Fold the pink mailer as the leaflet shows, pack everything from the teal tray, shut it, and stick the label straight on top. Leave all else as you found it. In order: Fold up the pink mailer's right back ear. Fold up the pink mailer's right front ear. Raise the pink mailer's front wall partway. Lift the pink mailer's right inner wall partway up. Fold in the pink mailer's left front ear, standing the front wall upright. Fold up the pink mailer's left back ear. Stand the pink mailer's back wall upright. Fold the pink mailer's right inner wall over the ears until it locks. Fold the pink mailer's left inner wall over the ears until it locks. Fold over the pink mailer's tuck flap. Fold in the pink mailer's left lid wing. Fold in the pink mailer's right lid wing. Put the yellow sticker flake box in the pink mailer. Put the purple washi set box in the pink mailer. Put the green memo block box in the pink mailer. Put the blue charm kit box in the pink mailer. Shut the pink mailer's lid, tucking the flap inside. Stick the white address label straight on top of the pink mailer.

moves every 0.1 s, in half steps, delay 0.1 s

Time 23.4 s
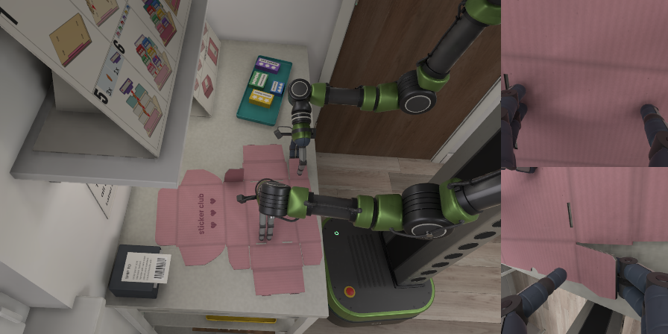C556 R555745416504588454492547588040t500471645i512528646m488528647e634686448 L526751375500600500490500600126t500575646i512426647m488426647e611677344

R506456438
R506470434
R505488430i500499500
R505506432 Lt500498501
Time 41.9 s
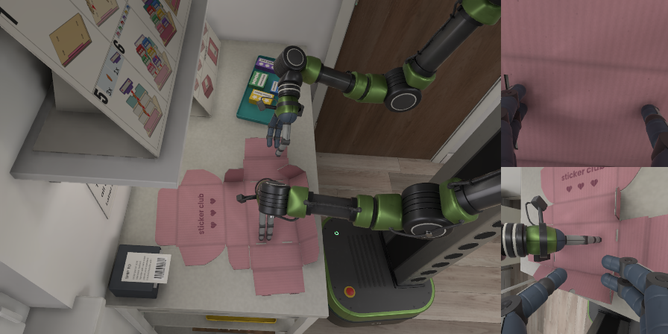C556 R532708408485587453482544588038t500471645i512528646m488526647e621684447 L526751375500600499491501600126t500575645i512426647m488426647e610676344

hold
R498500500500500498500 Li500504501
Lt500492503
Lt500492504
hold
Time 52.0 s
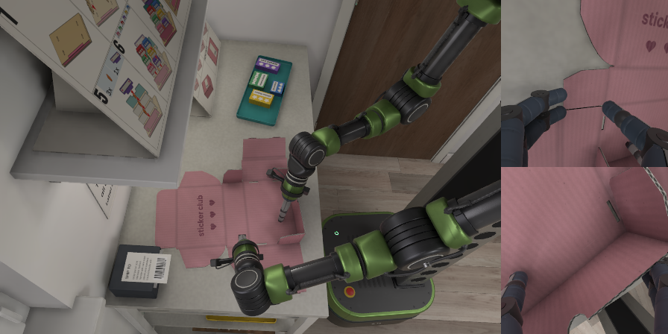C556 R548746389510597524540474588126t500424646i512575647m488574646e623684435 L511743336496595531491469595040t500529646i512472646m488472647e592663322

L504534500500496498500
Rt500509503i500495501 L504536502
L504530504
L499518508
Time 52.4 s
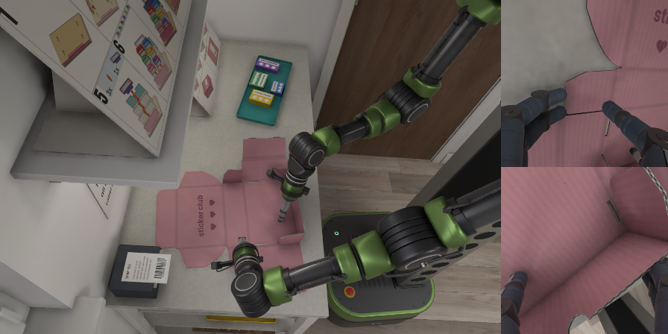C556 R548746389510597524540474588126t500424645i512574647m488574646e623684435 L511748336497595531489469594040t500529646i512472646m488472647e590661321

Rt500510503 L499510512
L498504516
L498500518
Rt500510504
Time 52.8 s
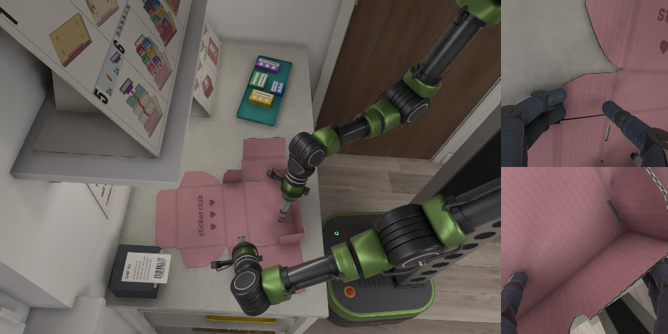C556 R548746388510597524540474588126t500425645i512573647m488574646e623684435 L511749337497595531489469594041t500529646i512471646m488471647e588660321

Ri500498501 L501500512
L501494508i500502500m500503499
Rt500509504 L501484508i500503500m500504499
L501470510i500504500m500505499
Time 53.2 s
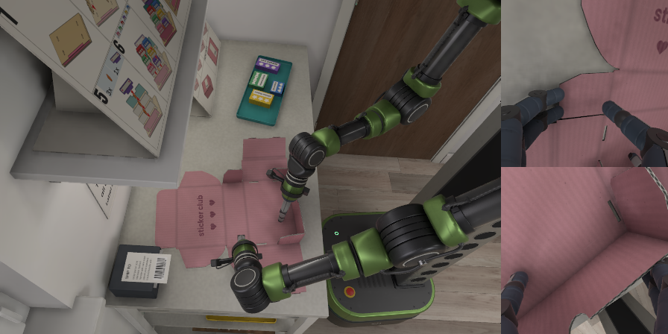C556 R548746388510597524540474588126t500425645i512574646m488574646e623684435 L511748338497595530489469595043t500529646i512469647m488469647e589661322

Rt500509504 L501458514i500506500m500506499
L500450522m500507499
L499446530i500507500
Ri500498501 L498450538i500508499m500508498
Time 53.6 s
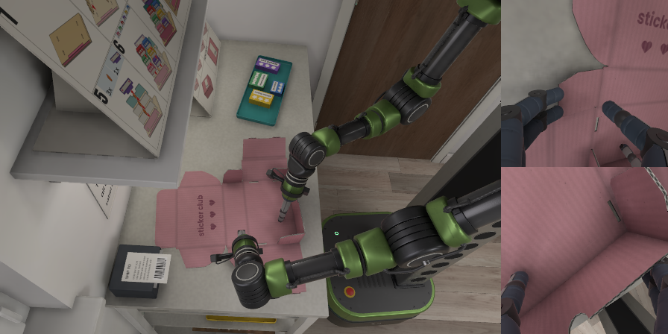C556 R548746388510597524540474588126t500425646i512573647m488574646e623684435 L511742340496595530489469595044t500529646i512468647m488468647e593665323

L498454546502500500500i500509498m500509498
L497466550i500509498m500509498
L498474542502500500500
L501482510
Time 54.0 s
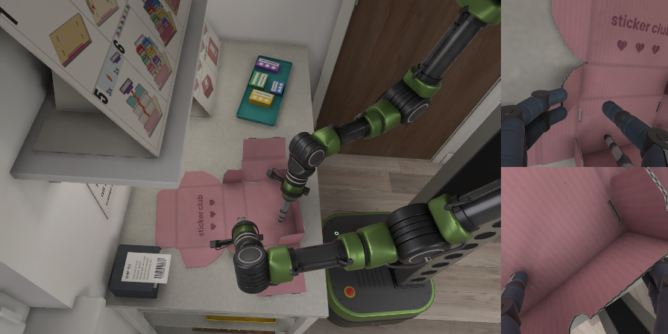C556 R548746388510597524540474588126t500425646i512574647m488574646e623684435 L510734346496595530489470595038t500529646i512474646m488475645e597668327

L506492475502500500500m500502500
Ri500498501 L509508453504500504500i500500501m500497501
L509526445505500507500i500496501m500495502
L509542449507500511500i500495501m500495501
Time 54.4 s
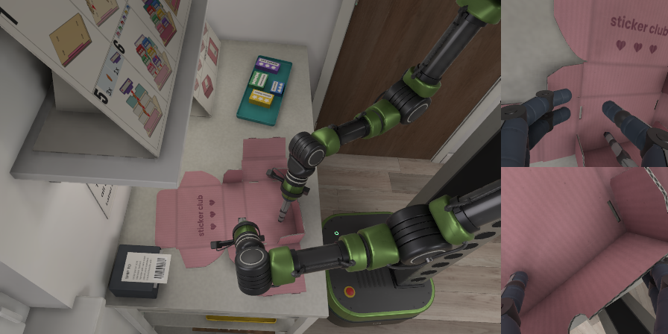C556 R548746388510597524540474588126t500425646i512574647m488574646e623684435 L511733343495595531489468594036t500529646i512477646m488476646e598669326

L508544455507500511500
L505534468505500509500
hold
hold
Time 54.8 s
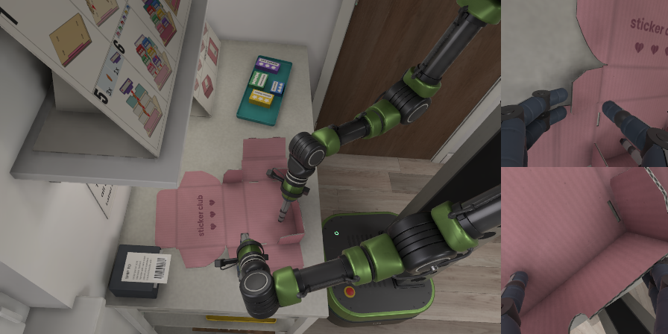C556 R548746388510597524540474588126t500425646i512574647m488574646e623684435 L512740336490593535491464593040t500529646i512473647m488472646e598668322

hold
hold
Rt500509503 L502530500507502507500
L502556504513502513500
L502554518519502514500
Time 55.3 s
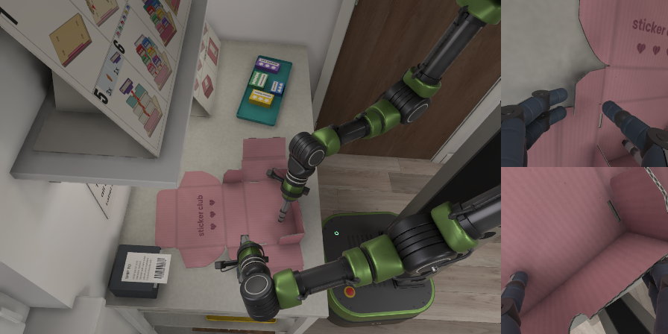C556 R548746388510597524540474588126t500425646i512574647m488574646e623684435 L512741335489593536492463593040t500529646i512472647m488472646e598668321

L499530536517502510500
L495502552514502505500
L494482560
L492464558502500496500
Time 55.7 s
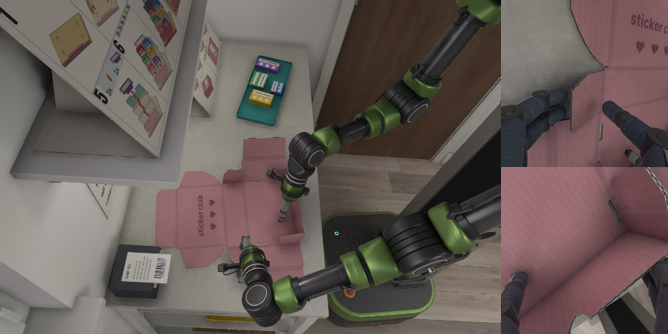C556 R548746388510597524540474588126t500425645i512574647m488574646e623684435 L511747340484588544495454589040t500529646i512472647m488472646e594665320

L493454556501500490500
L490454559501500486500
L490464565503500486500
L489482569503500486500
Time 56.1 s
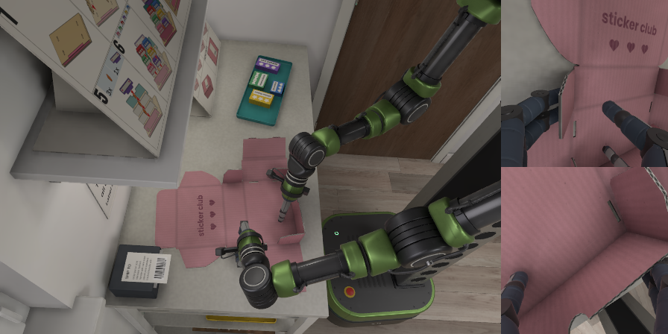C556 R548746388510597524540474588126t500425645i512574647m488574646e623684435 L510741349487588546494453588041t500529646i512471647m488472646e596667325

L489500569501500488500
Rt500509504 L490518565501500490500m500501500
L492532558i500502499
L494540544
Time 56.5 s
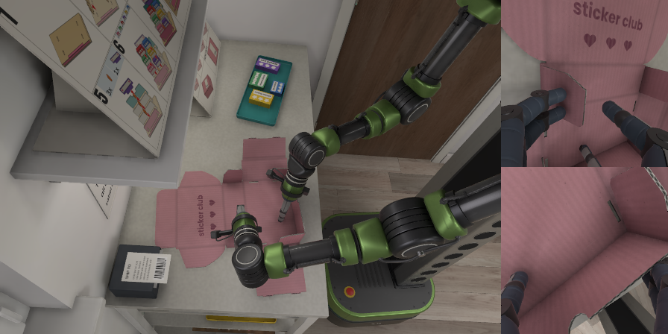C556 R548746388510597524540474588126t500425645i512574647m488574646e623684435 L509740360494588546490453588041t500529646i512471647m488471646e592665329

L497542530
L500530518
L501514508i500500501
L501492494
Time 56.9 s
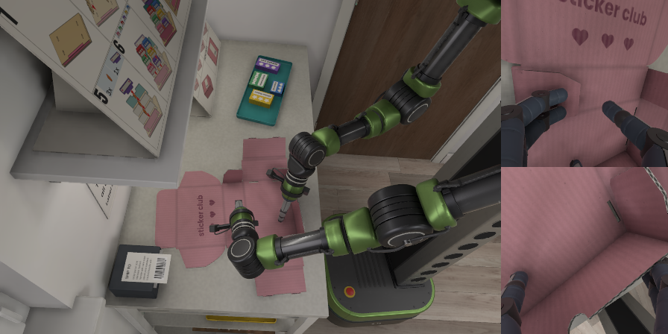C556 R548746388510597524540474588126t500425646i512574647m488574646e623684435 L508746366495588547490453588039t500529646i512473646m488473646e583656330

Rt500509503 L504474484i500498501
L504458474m500499501
L509444453
L510440433498500500500
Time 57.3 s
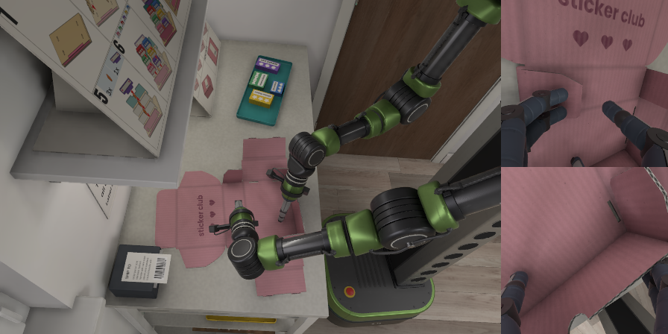C556 R548746388510597524540474588126t500425646i512574647m488574646e623684435 L508743364495588547490453588040t500529646i512473647m488472647e588661330

L510458437488498501500
L506482456474498501500
L502504478460498502500
L501514488453498504500
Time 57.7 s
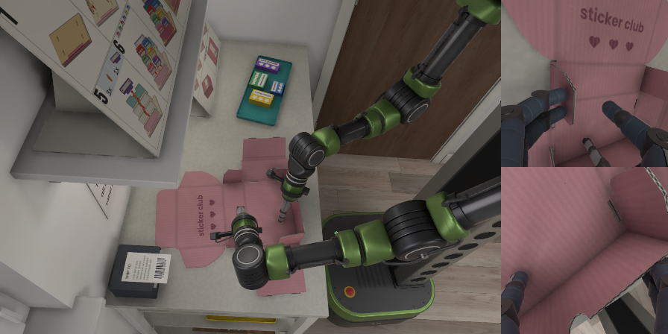C556 R548746388510597524540474588126t500425645i512574647m488574646e623684435 L509736354494591542489458590040t500529646i512472647m488472647e596667328

L501518492451498503500
L501520492453498506500
L499520492453498506500
L499520492453498504500
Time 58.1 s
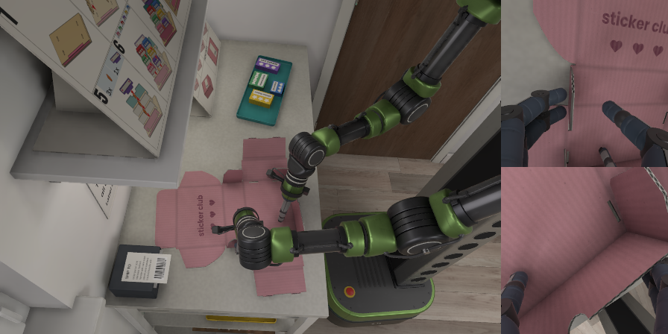C556 R548746388510597524540474588126t500425645i512574647m488574646e623684435 L509739352492598517489482598040t500529646i512472647m488472647e600671332

L499514494466498503500
L500508496480498502500
L500502498
hold
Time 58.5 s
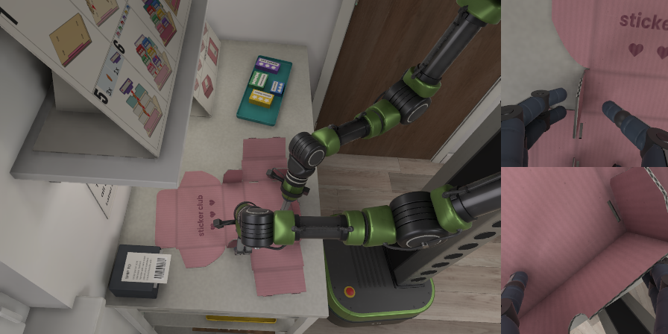C556 R548746388510597524540474588126t500425645i512574647m488574646e623684435 L509741350490599496488502599040t500529646i512472647m488472647e602672336

hold
R507524509 L500500500t500496500i500504500m500504500
R509526509 Lt500494500i500505500m500506500
Li500505500
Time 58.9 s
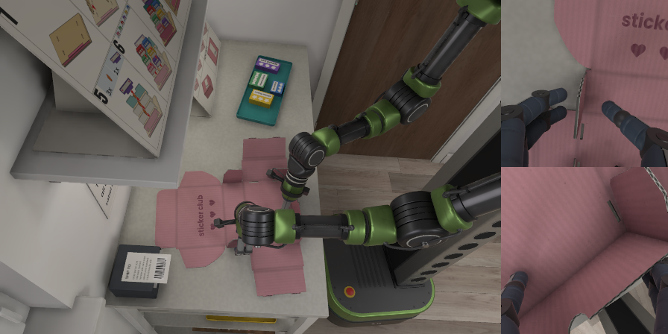C556 R548746388510597524540474588126t500425645i512574647m488574646e623684435 L509741350490599495488503599037t500527646i512473647m488474647e602672336

R509528509t500509504 Lt500494500i500505500m500506500
R509530509i500497500 Lt500494500i500505500m500506500
Lt500494500i500505500m500506500
Lt500494500i500505500m500506500
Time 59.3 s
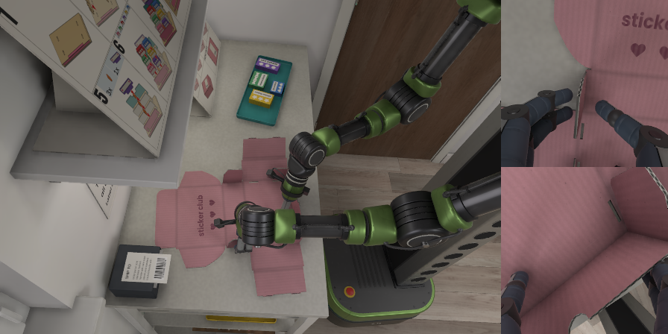C556 R548746388509597523540475588126t500425646i512573646m488574646e623684435 L509741350490599495488503599023t500520646i512479647m488481647e602672336

R509530511 Lt500494500i500505500m500506500
Ri500499501 Lt500494500i500505500m500506500
Rt500508503 Lt500494500i500505500m500506500
Ri500499501 Lt500494500i500505500m500506500
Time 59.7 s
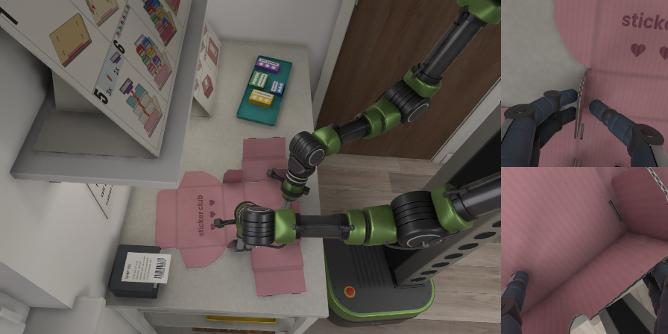C556 R548746388509597523540475588126t500425646i512573646m488574646e623684435 L509741350490599495488503599010t500513646i512484647m488487647e602672336

Lt500494500i500505500m500507500
L500500500t500494500i500505500m500507500
Rt500508502 Lt500499500i500505500m500502499
Li500506499
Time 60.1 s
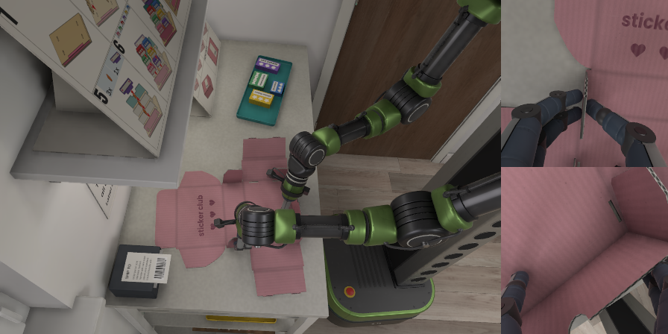C556 R548746388509597523540475588126t500425646i512574646m488574646e623684435 L509741350490599495488503599000t500508647i512490647m488491648e602672336

Ri500498501 Lt500497498i500501499m500505498
Rt500508503i500498502 Lt500492497i500503499m500508498
Rt500507503 Lt500487495i500505498m500510497
Lt500486493i500508496m500512495
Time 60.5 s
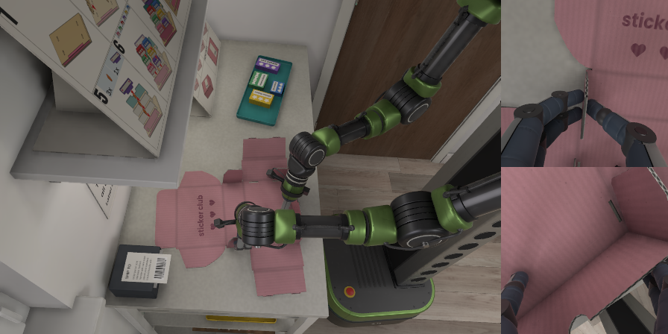C556 R548747388509597523540475588126t500425645i512576646m488574646e623684435 L509741350490599495488503599000t500508646i512491647m488492648e602672336

Ri500496502 Lt500487494
R507530509 L502500500m500513494
Ri500495502 L508494501
Rt500508504 L516490502500500502500
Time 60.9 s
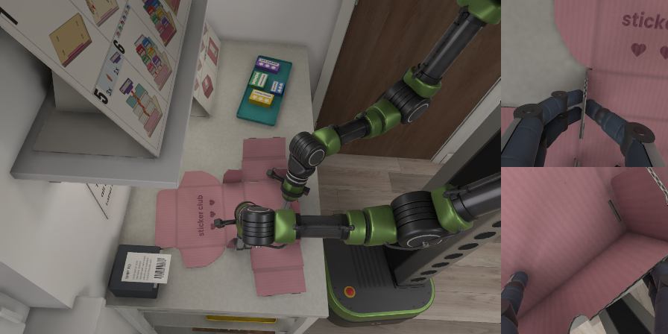C556 R548746388509597523540475588126t500425645i512576646m488574646e623684435 L510741350490599495488503599000t500507646i512492646m488492648e602672336

Ri500494502 L524488502499500514500
L530490505497500528500
Rt500507503 L534492505496500538500
L538494506496500544500
